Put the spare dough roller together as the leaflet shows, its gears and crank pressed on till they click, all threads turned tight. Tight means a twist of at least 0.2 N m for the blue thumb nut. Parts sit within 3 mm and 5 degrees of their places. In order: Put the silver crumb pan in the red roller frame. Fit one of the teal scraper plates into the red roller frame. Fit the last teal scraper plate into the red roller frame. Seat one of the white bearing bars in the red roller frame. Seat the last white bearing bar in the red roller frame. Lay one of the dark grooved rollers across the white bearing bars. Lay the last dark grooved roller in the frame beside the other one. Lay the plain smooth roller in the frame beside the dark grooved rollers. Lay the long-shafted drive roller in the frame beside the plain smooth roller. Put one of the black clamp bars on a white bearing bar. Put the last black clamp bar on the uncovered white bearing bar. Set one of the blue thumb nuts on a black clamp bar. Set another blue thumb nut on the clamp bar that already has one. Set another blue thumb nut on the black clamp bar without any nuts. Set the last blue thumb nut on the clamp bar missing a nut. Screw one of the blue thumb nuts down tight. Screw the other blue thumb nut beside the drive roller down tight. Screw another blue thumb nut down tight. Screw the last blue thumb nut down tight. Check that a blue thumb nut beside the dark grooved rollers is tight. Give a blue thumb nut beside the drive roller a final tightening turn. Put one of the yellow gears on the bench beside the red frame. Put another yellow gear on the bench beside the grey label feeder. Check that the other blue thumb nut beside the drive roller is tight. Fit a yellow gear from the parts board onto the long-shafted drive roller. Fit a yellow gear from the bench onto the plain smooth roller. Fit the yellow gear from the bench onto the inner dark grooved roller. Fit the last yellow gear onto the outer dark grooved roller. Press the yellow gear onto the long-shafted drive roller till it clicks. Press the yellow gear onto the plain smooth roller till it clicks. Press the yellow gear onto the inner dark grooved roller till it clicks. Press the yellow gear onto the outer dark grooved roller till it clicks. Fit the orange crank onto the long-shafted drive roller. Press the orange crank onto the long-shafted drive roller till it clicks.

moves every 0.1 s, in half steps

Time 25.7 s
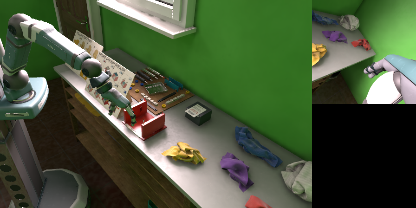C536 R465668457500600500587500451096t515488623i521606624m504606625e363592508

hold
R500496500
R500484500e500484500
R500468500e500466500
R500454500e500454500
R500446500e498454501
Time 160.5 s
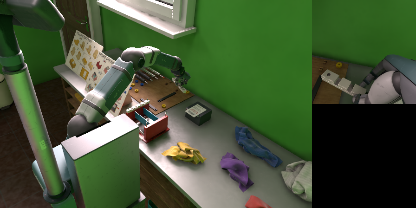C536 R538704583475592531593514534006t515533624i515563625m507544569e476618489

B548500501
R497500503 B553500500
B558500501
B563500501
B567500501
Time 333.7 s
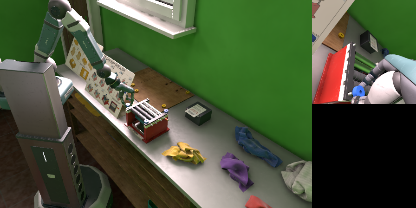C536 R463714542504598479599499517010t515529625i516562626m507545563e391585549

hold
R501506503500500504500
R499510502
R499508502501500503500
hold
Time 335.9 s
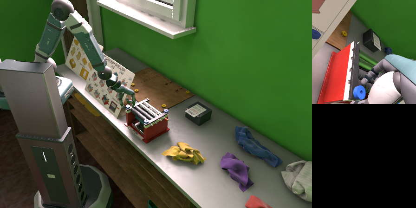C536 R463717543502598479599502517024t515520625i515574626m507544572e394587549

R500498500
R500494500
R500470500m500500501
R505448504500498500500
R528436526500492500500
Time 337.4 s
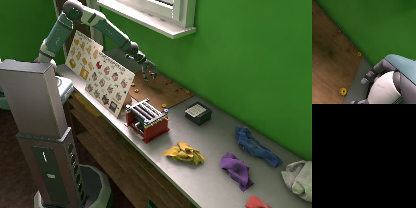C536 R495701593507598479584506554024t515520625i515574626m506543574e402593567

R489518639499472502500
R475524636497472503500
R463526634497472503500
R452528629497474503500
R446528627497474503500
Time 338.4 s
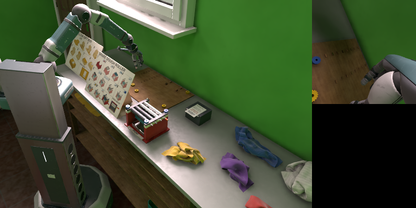C536 R473714657511597477549515586024t515520625i515574626m506543574e403605595

R425556600497476503500
R432576581497480501500
R446592561499486502500
R467588536500492500500
R483572517500496500500
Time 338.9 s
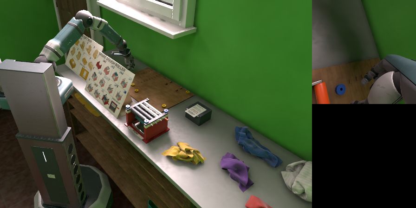C536 R459731674513596477535518592024t515520625i515574626m506543574e402618609

R493540506
hold
hold
hold
R498518499
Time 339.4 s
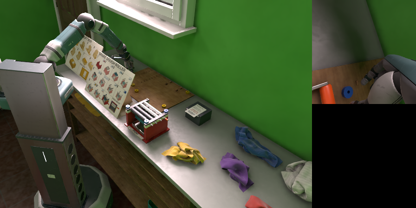C536 R457739676513596477534517592024t515520625i515574626m506543574e403621611

R499538497
R499546497
R500540500
R500524500
R498510499
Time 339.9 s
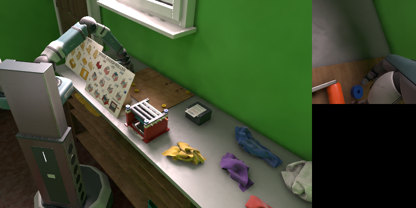C536 R457747675514596477534517592023t515520625i515573626m506543574e405627613

hold
hold
Rt500506500i500494500
hold
Ri500494500
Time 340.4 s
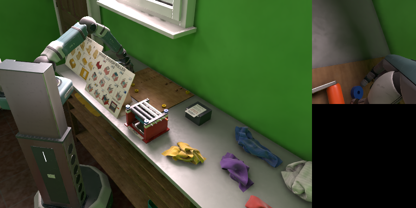C536 R457747676514596477534517593017t515525625i515570626m506543574e405627613

Rt500505500i500493500
Rt500505500i500493500
Rt500505500i501493500
Rt500502500i501492500
Rt500503499i501494498
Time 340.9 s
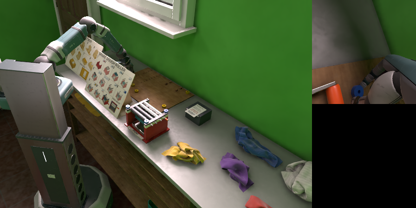C536 R457747676514596477534517593011t515528625i515564627m506543574e405627613

Rt500508498i501491497m500500497
Rt501510497
R501496498t501512497i501492498m500500497
R500474500t501508498i501494498m500500497
R503444499t501505499i501495499m500500497
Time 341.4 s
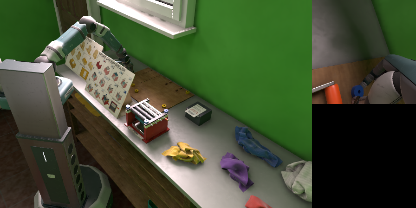C536 R457744675513596477534517592010t515529624i515563626m506544570e404626613

R507412494m500500497
R515394482500504500500
R536396458500510500500
R556410434500516500500t500506499i500493498
R571432416500520500500i500494498m500500499
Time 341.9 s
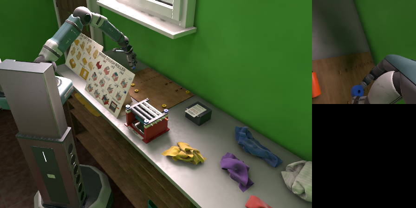C536 R465720665512596477541517589010t515529625i515563626m506544568e402611603

R576450405499522502500i501493498
R575464394499522502500i501495499
R571470388500524500500
R566472384500524500500i501494499
R563472381500524500500
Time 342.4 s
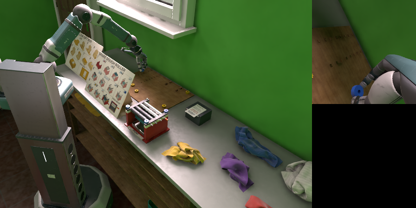C536 R483711638506597475559517579010t515529625i515563626m506544567e406603589

R558474379498524499500
R554472377500524500500
R547474374500524500500i501493498
R542474370500524500500t501508498i501492497
R530480368500524500500i501491497m500501498
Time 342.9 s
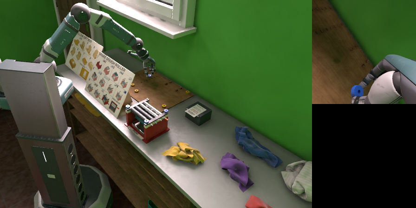C536 R494705610501597474574517566010t515529625i516563626m506544567e407598575

R521484364500524500500t501509498
R510494364500524500500i501491498m500500497
R499504364499524502500m500500498
R483518371499524502500m500500498
R475532383500522500500
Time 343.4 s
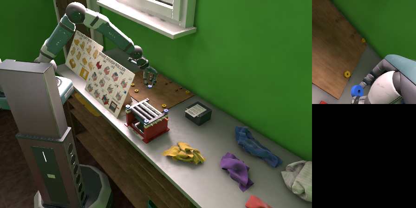C536 R494706574495597474587517546010t515529625i515563626m506545564e406594562

R478544414500516500500
R485548449498508499500
R494534476t501507498i501493498
Rt501505499i501495499m500500502
R501500498500500500500m500500503
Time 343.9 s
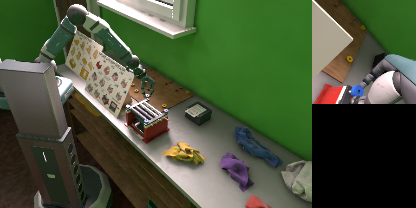C536 R491714565494596474590517541010t516529625i516563626m506544564e408595558

R500498500
Ri500494498m500500503
R500502500501502498500
R498504499502502494500
R498512499
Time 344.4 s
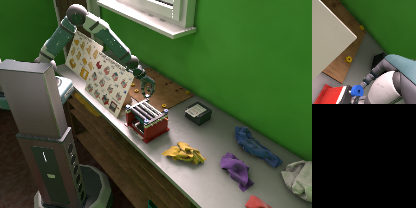C536 R491714565496597475590515540010t516529625i515563626m506544568e408595558

R497516501
hold
R500504500
hold
hold
Rt500504499i501496499
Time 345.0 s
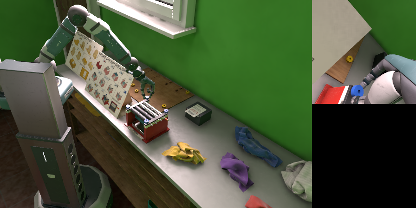C536 R491716565496597475590515540010t516529625i515563626m506544568e409596558

Rt500501500i500499500
Rt500499500i500501500
Rt500497500i500503500
Rt500495500i500505500
Rt500492500i500509500m500500502
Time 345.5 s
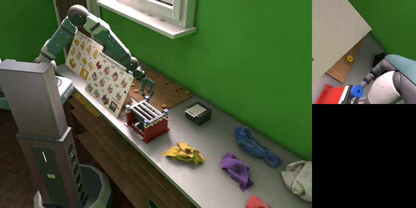C536 R491716565496597475590515540014t516527625i515566626m506544568e409596558

Rt500495500i500506500m500499504
hold
Rm500499504
Rm500500502
Rm500500502
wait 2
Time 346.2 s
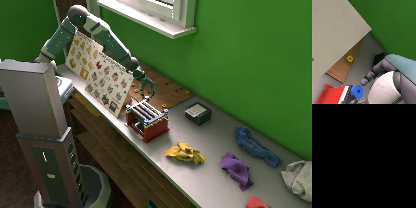C536 R491716565496597475590515540023t516521625i515573626m506543574e409596558

R500498500
R501494498
R501474492497498501500
R500456478493490502500
R501460442478472507500
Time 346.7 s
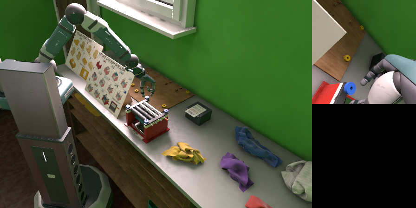C536 R491711563496596473589516542023t516521625i515573626m506543574e406594557

R501474404466454515500
R502484379460442521500
R501486371462436522500
R494484371465432523500
R492484377469434524500
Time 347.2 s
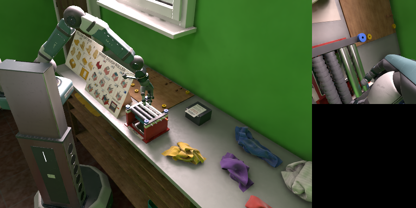C536 R491705531505581441550549572023t516521625i515573626m506543574e407594548

R492488394477442521500
R492494420483456515500
R495496453492474510500
hold
hold
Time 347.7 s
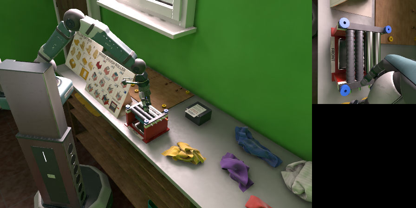C536 R490704517514576436524560576023t516521625i515573626m506543574e408596543

hold
R498500499
Rt499501500
Rt499497501i500505501m500500505
Rt499487501i501516501m499505523
Rt500475500i501526499m497528544
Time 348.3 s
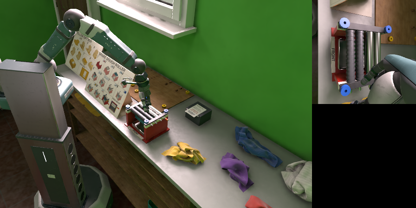C536 R490704517514576436524560576025t515519625i515576627m506543577e408596543

Rt500472498i506526498m498552544
Rt501479497i505518497m498552527
Rm501538507
Rt500496499m501519500
hold
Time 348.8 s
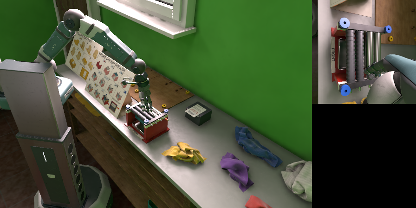C536 R490704517514576436524560576096t515488623i521606624m504603625e408596543

R501500503500496500500t500505501i500492501m500495500
R506500517497482503500t500511501i500491501m500489500
R512500535493462506500t500508501i500492501
R517500556491440512500t500506500i500496500m500495500
R520500570488424515500t500503500i500497500m500499500
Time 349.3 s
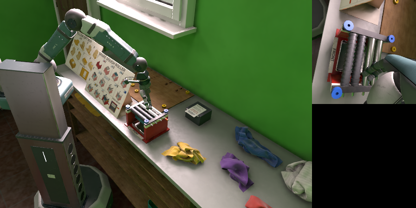C536 R492704521523574437508563577084t515497624i521597625m504596625e409597545

R520502581488416515500t500508501i500493501m500498500
R518502586490414515500t500501500i500499500m500499500
R515502589492412516500t500499500i500501500
R512504591492412516500
R506506588494414515500
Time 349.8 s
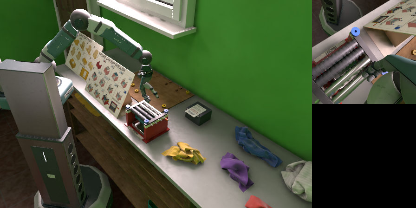C536 R498704544553575460447566553078t515501625i521593626m504594625e413599554

R501506586495420513500
R498504572496434509500
R499504553499452508500
R500502528499474504500
R501500509499490502500
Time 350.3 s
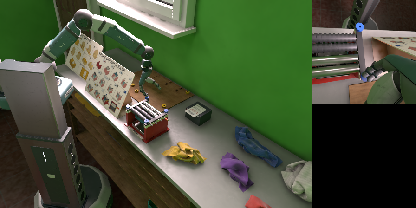C536 R498706563560580492421561511080t515500625i521594626m504594625e414601560

hold
hold
R500512500
R501520498500510500500
R497516490500550500500
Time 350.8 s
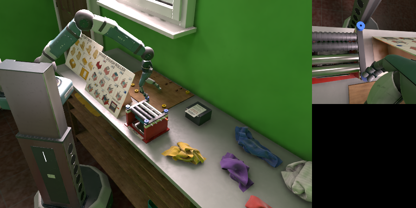C536 R498707563560580492421560511079t515500625i521593626m504594625e415602560

R492508482500596500500
R486506480500622500500
R481506482500628500500i501505499m500501500
R477504487500628500500i501506499
R476504491500628500500i501507499
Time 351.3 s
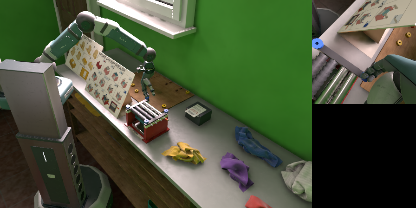C536 R493708558526580446465560572077t515500625i521590626m504593625e417604559

R475504497500628500500i501508499m500502501
R473504503500626500500
R475506510500626500500i501509499
R478506513500628500500
R482506519500628500500i501509498
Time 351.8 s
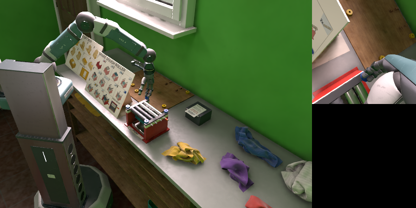C536 R485708559463580453550560563078t515500625i521592626m504594626e417603558

R485506522500628500500m499502500
R492506525499628502500i500510498
R497506525501628503500m499503500
R503506525500628500500i500510499
R510506523500628500500m500503500
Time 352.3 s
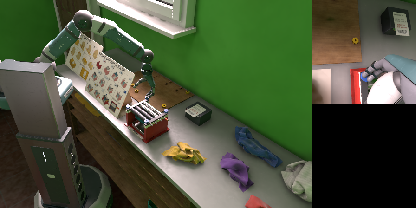C536 R482708568442580513579559483079t515500625i521593625m504594625e414601557

R515506521501628503500
R519506518501628503500i501511498
R523506513501628503500
R525506508501628503500
R525508501501628503500i501511497
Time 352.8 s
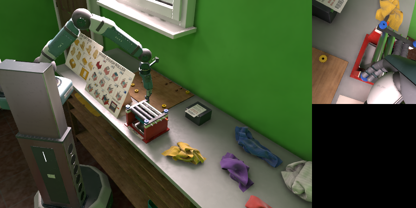C536 R488707573480580557527560425080t515500625i521593626m504595625e413600558

R526508495500628500500
R523508490500626500500i501511497m500501500
R520506486501626503500
R518506481501628503500i501511498
R512506479500620500500
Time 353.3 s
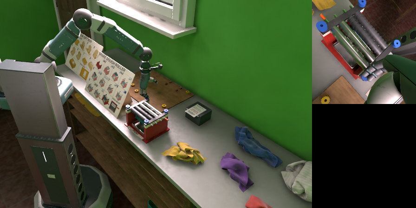C536 R497707570547580538438560449081t515500625i522595625m504595625e414601560

R506496485500578500500
R500486494500524500500i500510498m500499500
R495486507500458500500i500507499
R490490515500406500500i499497501
R484496519500380500500i499491502
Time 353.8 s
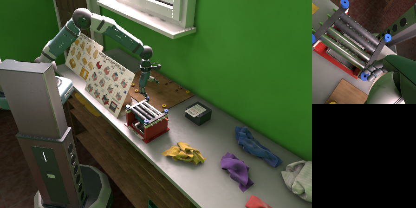C536 R497705570547580537437560450085t515500625i522604624m504595625e413600559

R483500517500374500500i500491502
R479500511500374500500i500494501
R476500508500374500500
R474500501500374500500
R475500497500374500500
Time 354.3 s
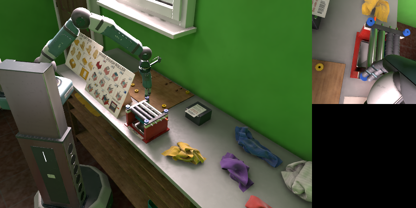C536 R490705573494580560508560421080t515500625i521594626m504595625e412599558

R476500491500374500500
R478500485500374500500
R482500480500374500500
R487500478500374500500
R494500476500374500500
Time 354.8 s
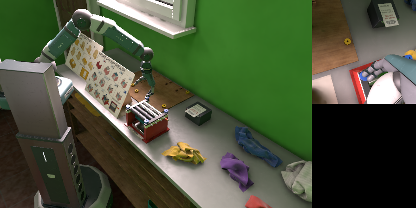C536 R483705568444580521575560473080t515500625i521594626m504595625e414600557

R499500476500374500500
R505498476500374500500
R509500476500374500500
R514500480500374500500
R517500483500374500500
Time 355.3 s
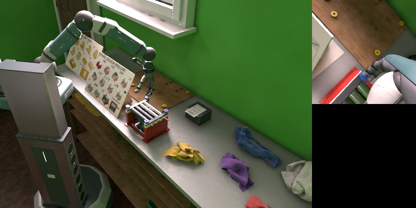C536 R484705560457580458558560556080t515500625i521594626m504595625e416602558

R520500486500374500500
R524500492500374500500
R526500499500374500500
R526500506500374500500
R522500509500374500500
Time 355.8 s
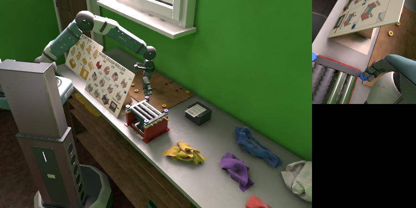C536 R493705558525580445467560573080t515500625i521594626m504595625e416603559

R521502512500374500500
R516504519500374500500
R513506522500382500500
R507504516500424500500
R502502505500470500500
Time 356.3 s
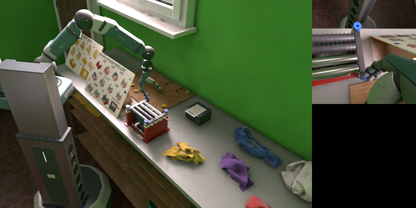C536 R498706563560580491421560512080t515500625i521594626m504595625e415602560

R500500500500494500500
hold
hold
R500510500
R500518500500510500500
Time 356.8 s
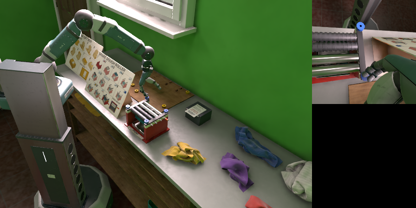C536 R498707564560580493421560510080t515500625i521594626m504595625e415602560

R497516492500550500500
R491508484500596500500
R486506480500620500500i500504499
R484504481500626500500
R480504486500628500500i500506499
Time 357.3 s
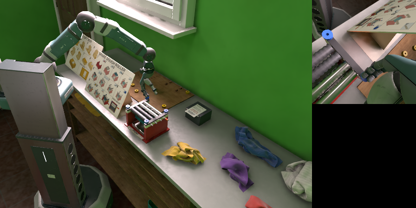C536 R495708559537580453450560562078t515500625i521591626m504593625e417604560

R476504491500628500500i500506499m500502500
R475504497500628500500i500507499
R473504503500628500500
R475504510500628500500i500508499m501502500
R477504515500628500500
